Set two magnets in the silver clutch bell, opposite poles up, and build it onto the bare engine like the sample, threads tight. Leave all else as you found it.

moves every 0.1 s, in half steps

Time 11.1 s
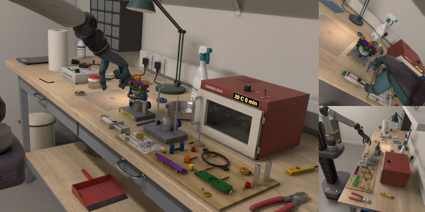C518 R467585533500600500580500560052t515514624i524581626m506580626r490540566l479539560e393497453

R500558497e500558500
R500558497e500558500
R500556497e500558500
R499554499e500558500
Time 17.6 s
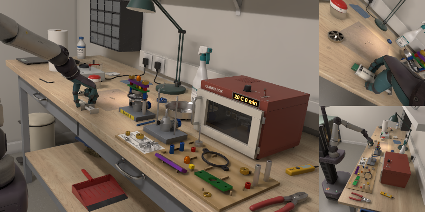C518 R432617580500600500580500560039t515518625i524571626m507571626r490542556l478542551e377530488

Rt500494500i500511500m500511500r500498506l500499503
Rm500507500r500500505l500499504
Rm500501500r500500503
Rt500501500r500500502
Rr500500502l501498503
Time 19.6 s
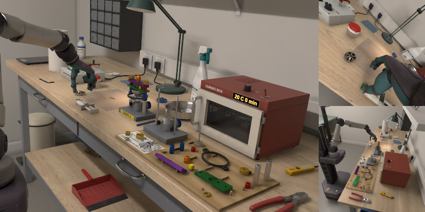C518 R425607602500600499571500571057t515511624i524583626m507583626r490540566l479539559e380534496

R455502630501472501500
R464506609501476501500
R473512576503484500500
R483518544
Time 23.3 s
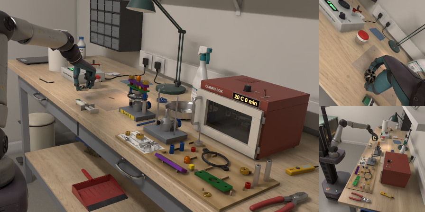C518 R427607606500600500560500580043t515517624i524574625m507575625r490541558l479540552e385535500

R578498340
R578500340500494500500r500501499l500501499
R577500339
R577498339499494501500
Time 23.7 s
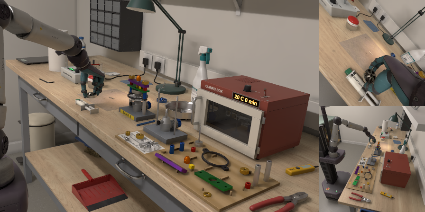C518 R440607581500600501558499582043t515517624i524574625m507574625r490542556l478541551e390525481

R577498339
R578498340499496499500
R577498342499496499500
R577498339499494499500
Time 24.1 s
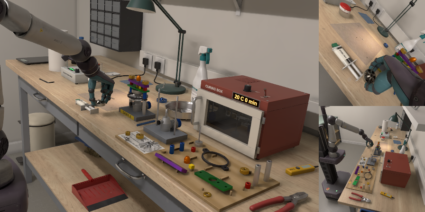C518 R452607556500600500556500583043t515517624i524574625m507574625r490542556l478541551e394521463

R577498339
R577500342500494500500
R573502352
R565508366500494500500
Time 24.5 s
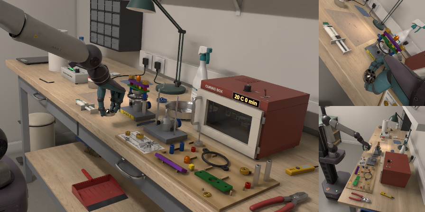C518 R463607534500600500554500584043t515517624i524574625m507574625r490542556l478541551e393520451

R552522395
R539536421
R523548453
R513548474
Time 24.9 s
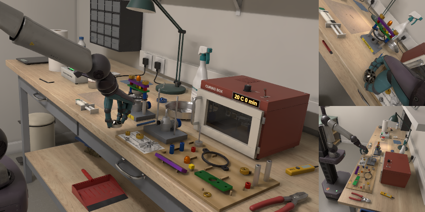C518 R472612517500600500552500585043t515517624i524574625m507574625r490542556l478541551e393520451

R505542489
R503532494t500507499i499496499m500496499r500501500
Rt500502500i500499500m500499500
R499510499t500499500i500501500m500501500r500499500
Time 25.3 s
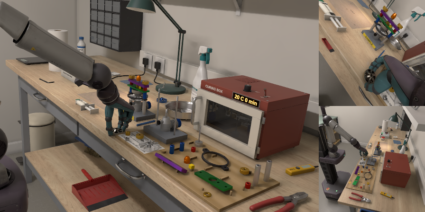C518 R473618516500600500552500585043t515516624i524575625m507575625r490543556l478541551e395520455

Rt500497500i500503500m500503500r500499500
R499502499t500495500i500505500m500506500
Rt500494500i500508500m500509500r500499504l500499503
Rt500496500i500508500m500509500
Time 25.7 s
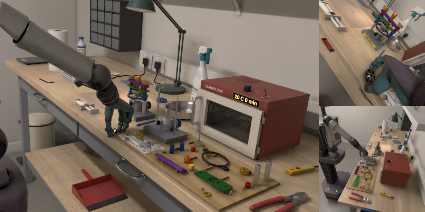C518 R472618516500600500552500585053t515511625i524579625m507579625r490541557l478541551e395520455

Rt500499500i500507500r500499507l501498506
Rt500501500m500504501l501499503
Rr500500504
Rm499502501l500500502
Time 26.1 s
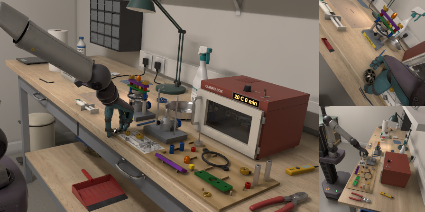C518 R472618516500600500552500585059t515511624i524585625m507584625r491540564l479539556e395520455

Ri500498500r500500502l500500503
Ri500497500m499501501l500500502
Rm500501501l500500502
hold
R499498499m500501501
R499482499m500500501
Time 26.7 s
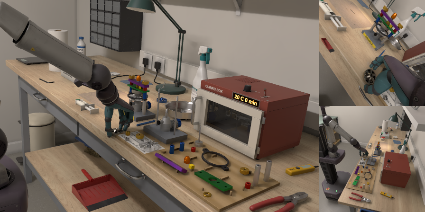C518 R472618516500600500552499585057t515511624i524583625m506584625r491540566l478539560e395520455

R499464499
R500452500m500499500
R500450497m500499499
R500464497m500499499
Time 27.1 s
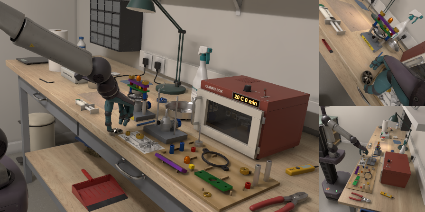C518 R472612516500600500552500585057t515511624i524583625m506583626r491540566l478539560e393520451

hold
hold
hold
hold
hold
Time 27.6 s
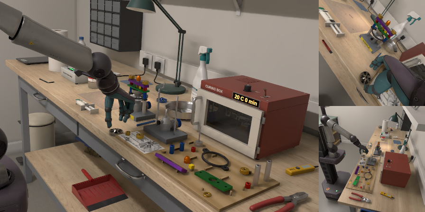C518 R472609516500600500552500585057t515511624i524583625m506583625r491540566l478539560e393520449

hold
R500500500
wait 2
Ri499501501m500499500
Rt500495501i498507502m499490497
Rt500487501i495515501m499470480
Rt500481499i493518498m500465461
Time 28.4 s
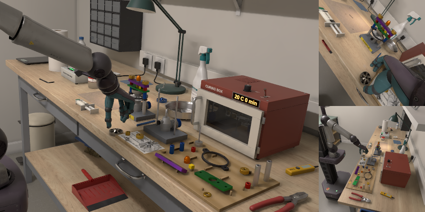C518 R472609516500600500552500585060t515505625i521592627m505567619r491540566l478539560e393520450

Rt501483498i494514497m501476460
Rt500490498m501491475
Rt500496499
Rm500499494
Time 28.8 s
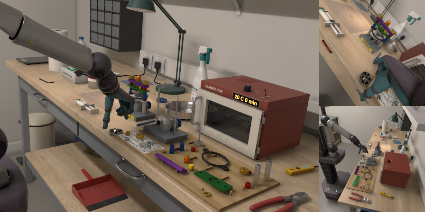C518 R472609516500600500552500585071t515488623i516604624m506543579r491540566l478539560e393520450

Rm500500496
R499488499
R500470497
R501438499
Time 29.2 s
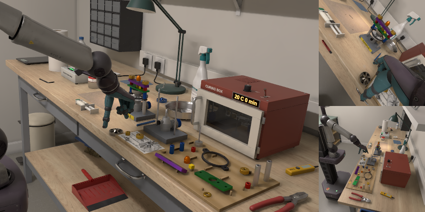C518 R472608516500600500552500585071t515488623i516604624m506543575r491540566l478539560e392520449

R500404500e487502455
R496376510t500511501i499488501
R492358529501500501500
R488370563503504506500t500512500i500488498
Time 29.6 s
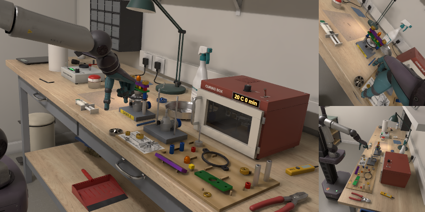C518 R472591518500600500552500586057t515497624i515594626m506543575r491540566l478539560e390520442

R482402604507506512500t500510496i500489489
R475442641512508517500t500512489i501487482
R471472662513510518500t501512484i501490486
R470490669513510518500t501510486i502491493
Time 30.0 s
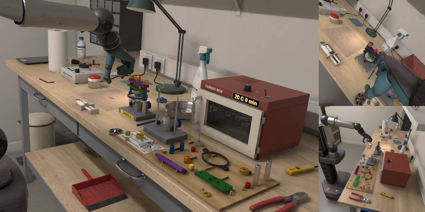C518 R469578537493600505555500583033t516512614i516578609m506543575r491540566l478539560e394520452

R469498671513510518500t501512493i501490499
R467500672516510518500t501510497i502488500
R467500672516510518500t501511499i501490500
R467500672516510518500i501495500
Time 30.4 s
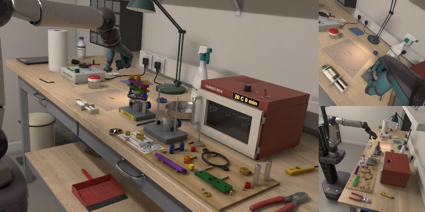C518 R463578565484598513560499580013t517525606i518564608m506543575r491540566l478539560e398522470

R469500671516510518500t500505500i500497500e519540620
R467502669516510518500t500499500
R467504669516510518500t500497499i501496498m500500498r499500499l501500499
R468522659515510517500t500502500i500499500m500501500r499500500l501500500
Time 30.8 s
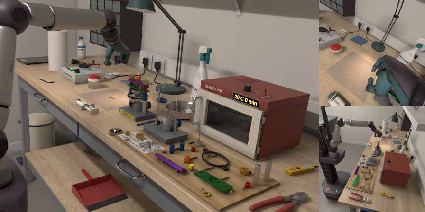C518 R458578593475594521564500577009t517528606i518561608m506543574r490540566l479539560e401529489

R471556645513508515500
R478598611510506512500m500500501
R488634568t500500499i500499499
R495650531t500501500i500501500
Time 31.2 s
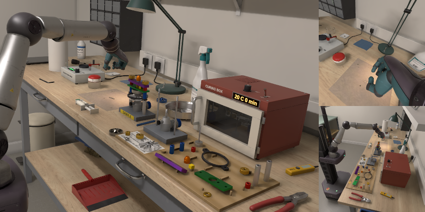C518 R454591614469591527567501574006t517531606i518561608m506543574r490540566l479539560e405538503

R497646509i500501500
R499622499e508520524
R500592497e506518520
R501558496
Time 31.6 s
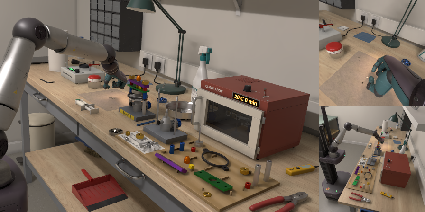C518 R454612615468591528567500574005t517532606i518562608m506543574r490540566l479539560e407541507

R500530497
hold
hold
R498500496
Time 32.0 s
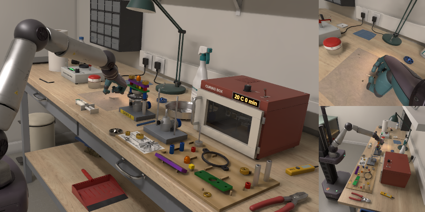C518 R454616615469591528567500574005t517532606i518562608m506543574r490540566l479539560e407542508

hold
hold
R500498497
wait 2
R502510504500498500500
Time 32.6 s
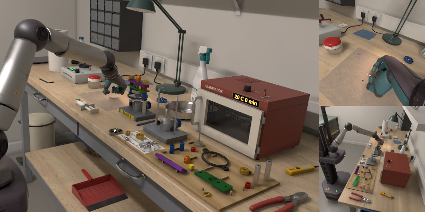C518 R454616615469591528567500574005t517532606i518562608m506543574r490540566l479539560e407542508

R503520511500494500500
R505528513
R505530510500494500500
R503524506
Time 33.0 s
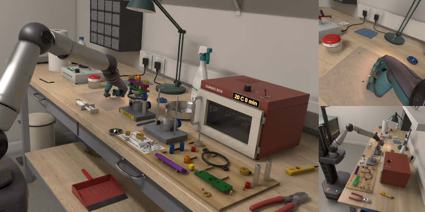C518 R454620617468591527565500576005t517532606i518562608m506543574r490540566l479539560e409545510

R501522501
R499514499
hold
hold
Rt500504500i500495500
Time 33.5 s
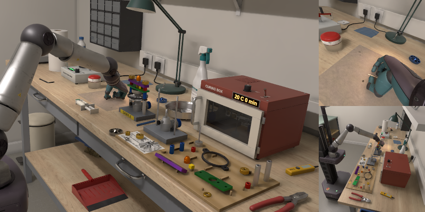C518 R454622618468591527564500576005t517533606i518562608m506543574r490540566l479539560e411546510

hold
Ri500495500
Ri501496500
Rt500501501i501496501
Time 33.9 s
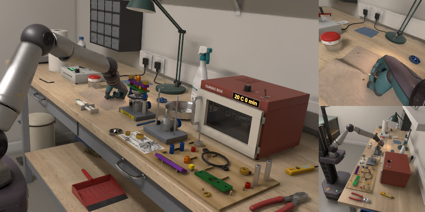C518 R454622618468591527564500576000t518537606i519556607m506543574r490540566l479539560e411546511

Rt500501501i501496501
Rt500502501i500496500
Rt500503500i500495499
Rt500499500i500499500
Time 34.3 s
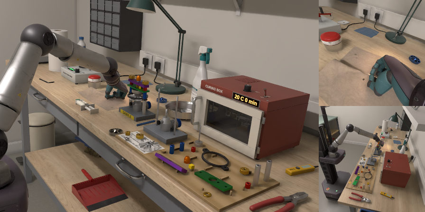C518 R454622618468591527564500576000t518538606i519552608m506543574r490540566l479539560e411546511

Rt500502498i501497498m500500499r500500499l500500499
Rt500505498i501495497m500500497r500500497l500500497
Rt500505498
Rm500500497r500500497l501500497
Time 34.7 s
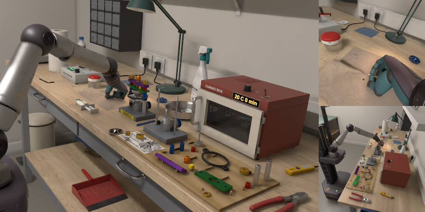C518 R454622618468591527565500576000t518538606i519552608m506543572r490540563l479539557e411546511

Rm500500497r500500497
Rm500500497l501501498
Rm500500497r500500497l500500498
hold
Rm500500497r500501497l500500498
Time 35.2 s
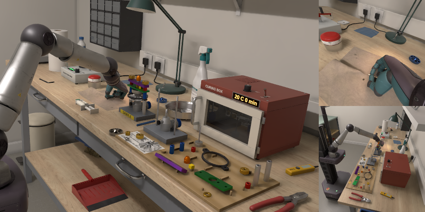C518 R454622618468591527564500576000t518538606i519552608m506543567r490540559l479539554e411546511

hold
R500500497m500500497r500501498l500501498
R500492497
R500480497
R500460497m500501499r500501499l500501499
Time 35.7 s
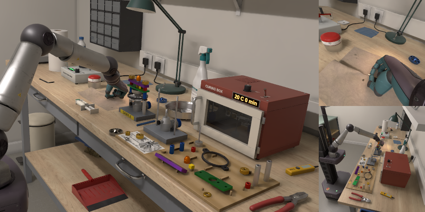C518 R454622618468591527564500576000t518538606i519552608m506543564r490541557l478541552e411546510

R498440496
R497412497
R499384499m500501499r500502499
R501356496
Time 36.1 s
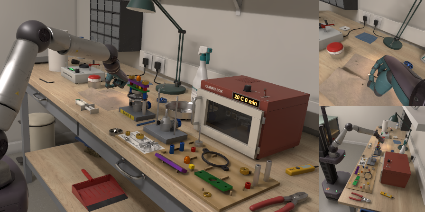C518 R454607618468591527564500577000t518538606i519552608m506545563r490543556l478541551e409543508

R502338489499500499500
R507344457493500490500
R512362423485500481500
R519402383476500470500e454450441
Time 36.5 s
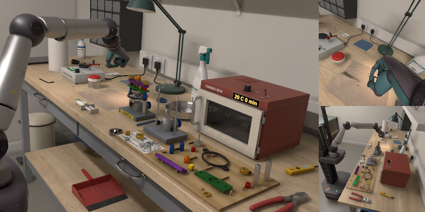C518 R456584611473594523564500576000t518538606i519552608m506545562r490543555l478541551e406538503

R525442356469500463500
R530474339463500457500
R531488332462500456500
R531496329460498455500
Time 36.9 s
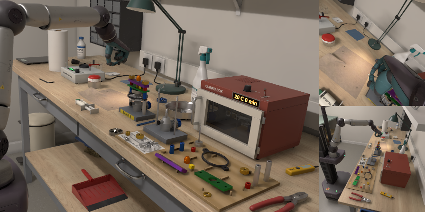C518 R461579586496600505565499576000t518538606i519552608m506545562r490543555l478541551e397529490

R531500326460498455500
R531502326460498455500
R531502326460500455500
R531502329460500455500
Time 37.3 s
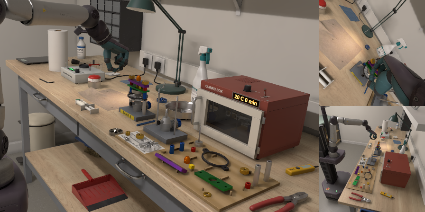C518 R467579561517598487564499577000t518538606i519552608m506545562r490543555l478541551e391523473

R531504329460498455500
R531506329460498455500
R531510329460498455500
R530526336459498453500
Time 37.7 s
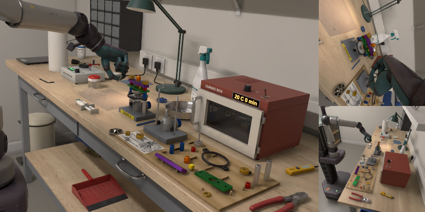C518 R474579530542584465564500577000t518538606i519552608m506545562r490543555l478541551e393520451

R528546351460498455500e535508393
R520582385472498466500e519506439
R513612425484498479500e503500491
R506632459e484494546
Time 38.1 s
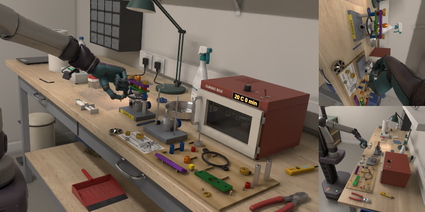C518 R478592512556569454563499577000t518538606i519552608m506545562r490543555l478541551e397521438

R501636482e473492584
R498620490e472496594
R497596494e477500588
R498568496e482502568
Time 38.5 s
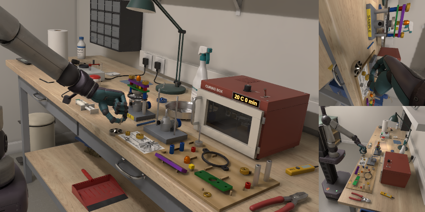C518 R478610511557568454563500578000t518538606i519552608m506545562r490543555l478541551e393520452

R498548496e486504553
R500530497e493504534
hold
hold
